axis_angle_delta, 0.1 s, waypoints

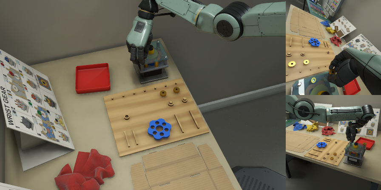R 734 -16 967, 0 0 -100, -5 100 0, 17, tips 20 37 149, 32 72 150, 8 75 150, -13 51 67. Base. Camera 262 716 1786, 34 -53 -77, -85 -52 -2

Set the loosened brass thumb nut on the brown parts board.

position: 0.1 0.0 0.5; rotation: 0.03 0.06 1.00 4.2; gripper: 0.3; thumb: 0.0 2.6 -0.9; index: -0.3 -1.2 -0.4; middle: -0.1 -1.0 -0.5; ring: 0.0 0.0 0.0
base: 0.0 0.0 0.1
